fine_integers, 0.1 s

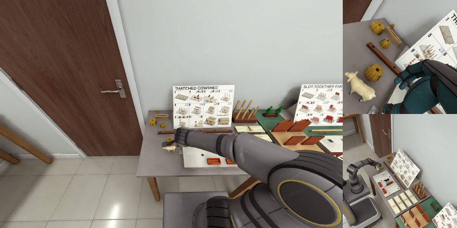R 396 116 112, 1 -1 -100, 100 0 1, 37, tips 13 14 104, 20 64 105, 5 64 105. Base. Camera 22 157 662, 74 -2 -68, -2 -100 0
39597,11599,11189,22107,22191,-20,3676,1261,1449,10406,2009,6389,10521,527,6382,10510,0,0,0

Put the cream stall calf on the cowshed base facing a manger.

39373,12784,10577,21113,23256,34,3684,1280,1509,10408,2007,6401,10520,524,6389,10506,-13,-7,1
